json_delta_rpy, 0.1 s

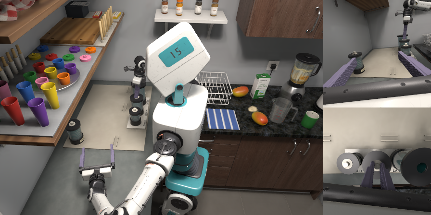R 412 -331 175, 15 2 -99, 10 -99 0, 17. L 422 172 187, 47 -88 0, -88 -47 0, 128. Base. Camera -104 815 1105, 22 -74 -64, -96 -29 1

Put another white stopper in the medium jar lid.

{"right": {"grip": 0.25}}
